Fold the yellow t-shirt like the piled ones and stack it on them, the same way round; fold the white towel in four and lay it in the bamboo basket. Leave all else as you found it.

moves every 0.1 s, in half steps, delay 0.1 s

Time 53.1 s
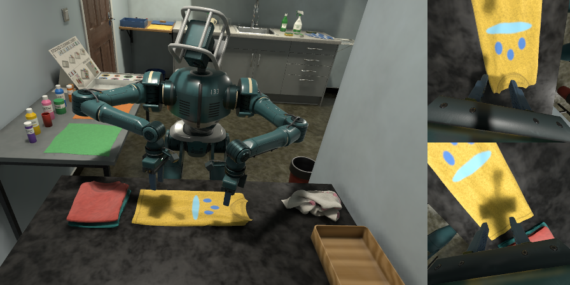C532 R461678448503599490463492407046e390615482 L524679433496599510537492592046e583625476

R535508535493534495500e514492491 L471508482507532505500
R532508534493534495500 L471508482509532504500
R532508534490534494500 L469508482509534504500
R534510533492534494500 L469508482507534505500
R535510535493534495500 L469508482507532505500
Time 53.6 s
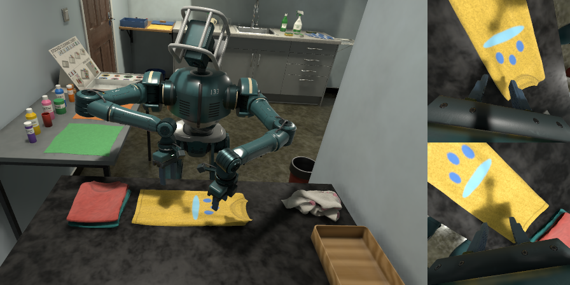C532 R470681457503598481437487424046e395614479 L516681428497598519564487576046e570627472

R533510536493534495503 L471508482507532505500
R533510536493534495500 L471508482507534505500
R532510532493534495500 L472508484505534505500
R533510517492532494500 L472512494506532507500
R530514504494532491500 L470514503506530509500
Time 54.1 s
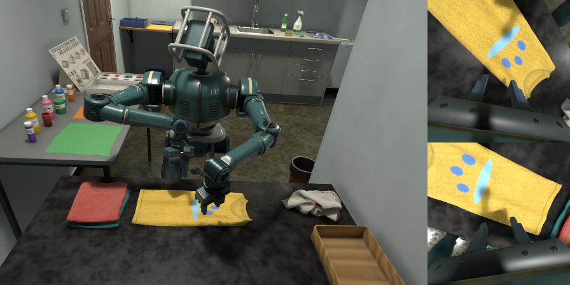C532 R478683465501597474418486445049e403615474 L509683425499597526582486555046e558628469

R529516493495530489500e526510488 L471516509506530509500
R529516493495530489500 L471518509506530509500
R529514493493530489500 L471518509504530509500
R529516493493530489500 L471516509505530511500
R529516493493530489500 L471516509507530511500
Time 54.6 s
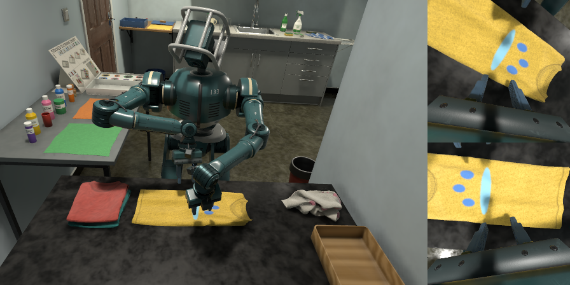C532 R487687463502595468404493473049e413620470 L501688427498595532596493527046e547631469

R529516493493530489500 L473516508507530511500
R527516494493530489500 L471516509506530509500
R525516494494528491500 L475518508504528509500
R518518496497518495500 L483520506503518505500
R506522499 L496524501
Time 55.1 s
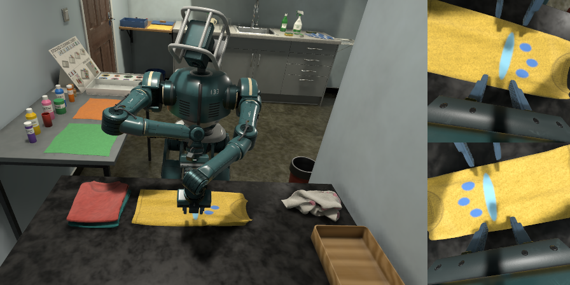C532 R494692462501593463400500497049e421625468 L495692429499593538600500503046e537634471

R500524500 L500524500
R500524500 L500524500
R500524500 L500524500
R500524500 L500524500
hold
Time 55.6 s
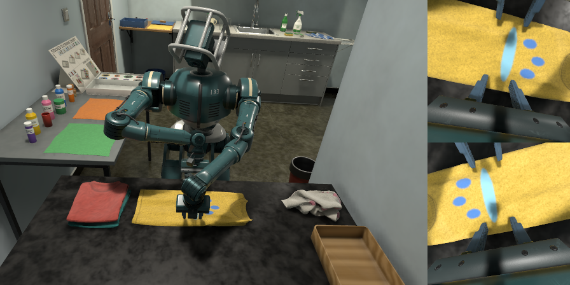C532 R494698462501593463400500497049e422628468 L495698429499593538600500503046e535636471

R500504500 L500504498
R500500500500500500497
L500500500
R500500500500500500490
hold
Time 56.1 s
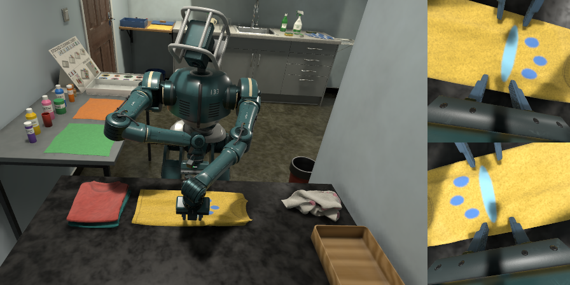C532 R494699462501593463400500497038e422629468 L495699429499593538600500503046e535637472

R500498500500500500510
Re502494500
hold
hold
R500502500
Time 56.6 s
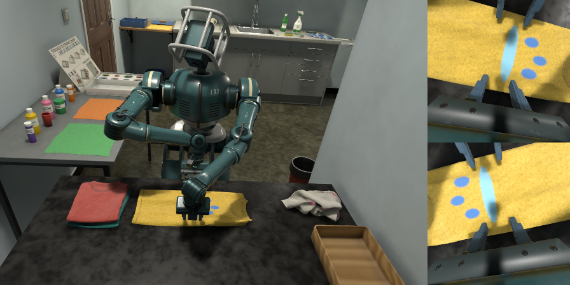C532 R494699462501593463400500497048e422629468 L495699429499593538600500503046e535637472

hold
R500502500
R500506500 L500506500
R500510500 L500510500
R500512500 L500512500
R500510500 L500510500
R500506500 L500508500
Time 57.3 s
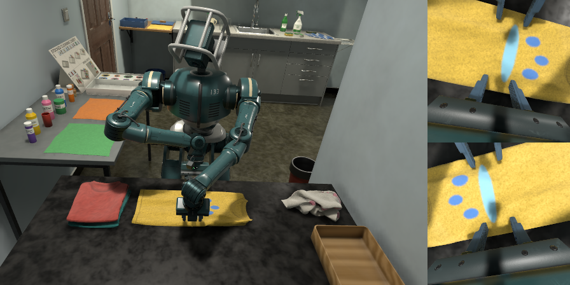C532 R494701462501593463400500497048e422630468 L495701429499593538600500503046e534638472

hold
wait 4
R500502500 L500502500
R500504500
L500504500
hold
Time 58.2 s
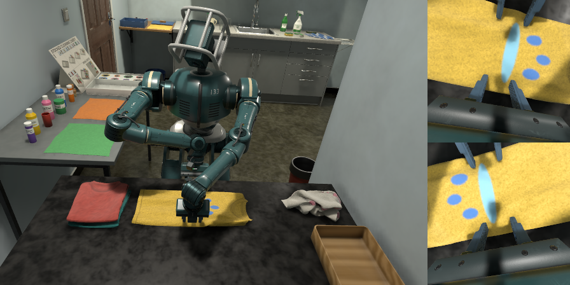C532 R494701462501593463400500497048e422630468 L495702429499593538600500503046e533638472

hold
hold
hold
hold
R500506498 L500502500
L500504500
R500506500
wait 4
L500506500
hold
L500506500
hold
hold
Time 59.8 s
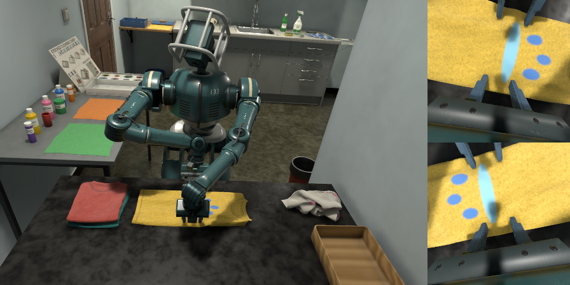C532 R494702462501593462400500497048e422630468 L495703429499593538600500503046e533638472

hold
hold
L500508500
L500510500
hold
L500510500
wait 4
R500508498
R500510498
hold
hold
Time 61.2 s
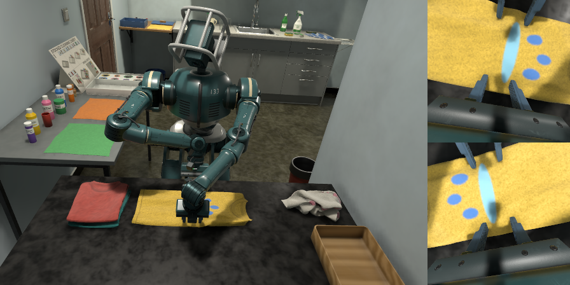C532 R494702462501593462400500497048e422631468 L495703429499593538600500503046e532638472

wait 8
R500510498500500500490 L500510500500500500490
L500510500500500500490
hold
R498510500502500500497
hold
hold
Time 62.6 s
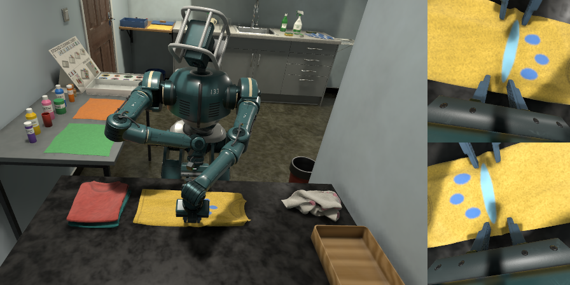C532 R494702461501593462400500497036e422631468 L494703429499593537600500503037e532638472

R500510500502500502490 L500510500500500500490
hold
hold
R498510500500500500500
R498510500500500500490 L502510500500500500490
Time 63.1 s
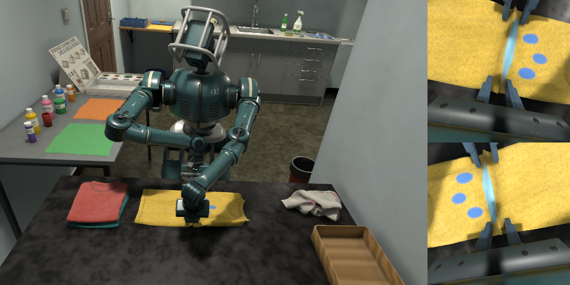C532 R494702461501593462400500497027e422631468 L494703429499593537600500503027e532638472

hold
hold
hold
R498510500502500500491 L500510500500500500491
R498510500502500500491 L500510500500500500491
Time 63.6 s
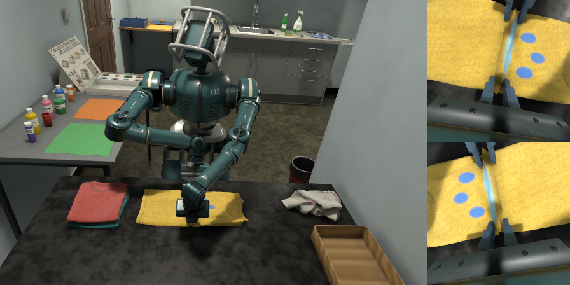C532 R494702462501592462400500497014e422631468 L495703429499593537600500502014e533638472

R500510498502500502495 L500510500500500500495
R500510498502500502495 L500510500500500500495
hold
R498510500
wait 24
R498502500 L500502500
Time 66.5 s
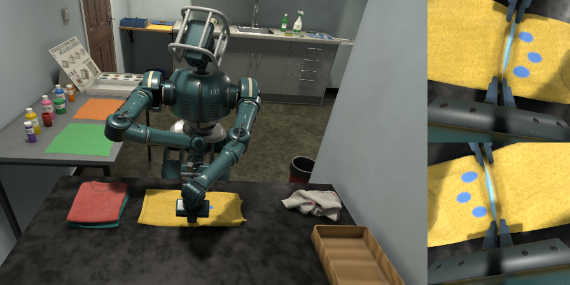C532 R494702461501593462400500497007e422631468 L494703429499593537600500502007e533638472

R498494500 L500496500
R500488500500500500500 L500488500
R500484500 L500482500
R500482500 L502480498
R500480500 L500478498
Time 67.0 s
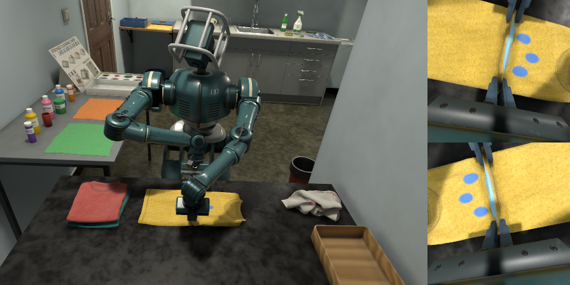C532 R494699462501593463400500497007e422630468 L495700429499593537600500502007e535637472

R498470502 L500470502
R499462504e498470498 L501462504
R501458504 L501458504
R501456504 L499456504
R499456504 L499456506
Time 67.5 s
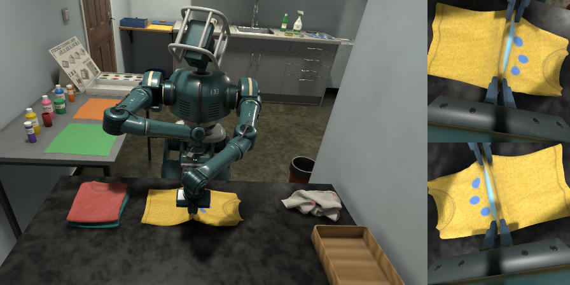C532 R494689462501593462400500497007e421623468 L494690430499593537600500502007e539632470

R499458504 L501456504
R501458504 L501456504
R501458504 L499456504
R499456504 L499456504
R499456504 L499456504502500500500
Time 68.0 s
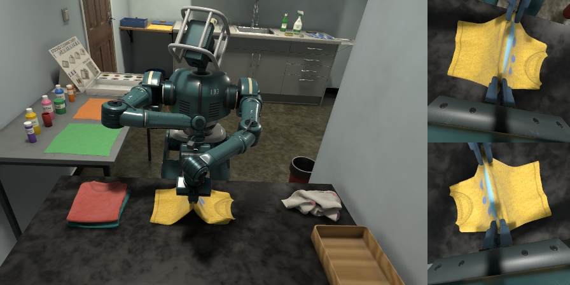C532 R494678463501593463400500497007e420618468 L494679431499593537600500502007e541628470

R499456504 L501456504
R501458504 L501458506
R499458504 L501458506
R501458504 L499458506
R499458504 L499456504
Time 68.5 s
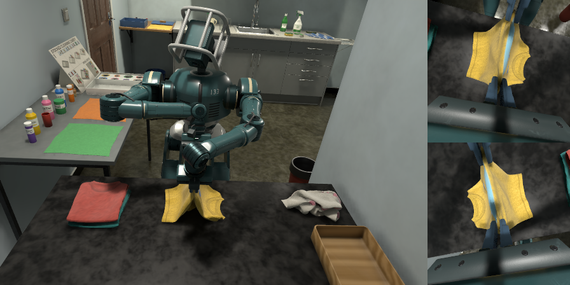C532 R494667465501593463400500497007e420612469 L495667432499593538600500503007e542622469

R501456504 L499456504e501466504
R499458504 L499456506e501460504
R499458504 L499456506e502460508
R499458504 L499458506e497470505
R501456504 L501458504e497474507
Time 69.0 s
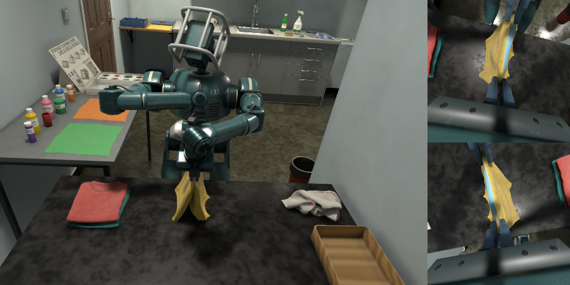C532 R493655466502593463400501497007e419606470 L494656433499593537600500503007e542614470

R501456504498500502500 L499458506e497472507
R501458506 L499458506e495468507
R499458506 L499456506e494470510
R499460504 L501458504
R500476502 L500474502
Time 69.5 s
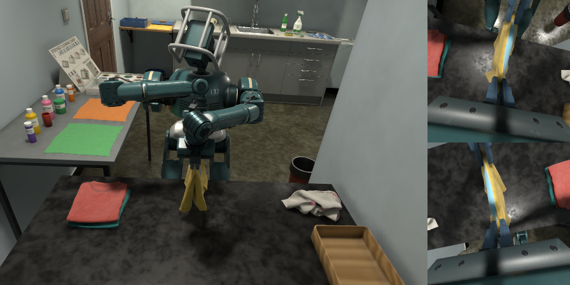C532 R493643467501593462400500497007e420599473 L494643435499593537600500503007e541605472

hold
R500500500
hold
hold
hold
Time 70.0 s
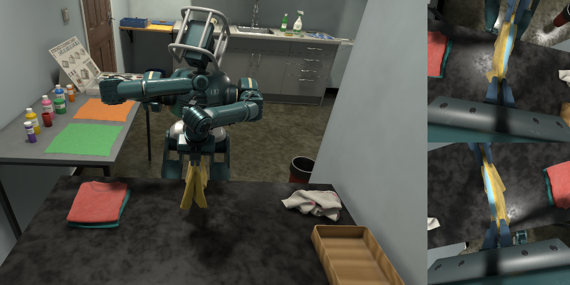C532 R493641467501593462400500497007e420598473 L494642435499593538600500503007e540604472

hold
hold
hold
hold
hold
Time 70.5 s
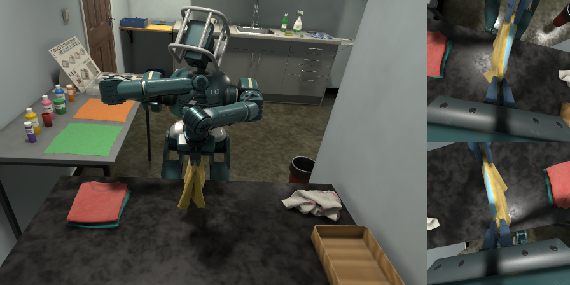C532 R493641467501593462400500497007e420598473 L494642435499593538600500503007e540604472

hold
hold
hold
hold
hold
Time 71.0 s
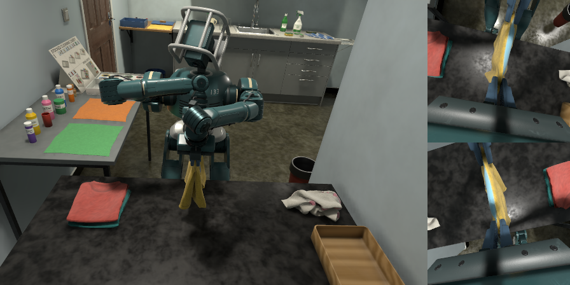C532 R493642467501593462400500497007e420598473 L494642435499593538600500503007e540604472

hold
hold
hold
hold
R492500502500496500500 L497500503500496500500
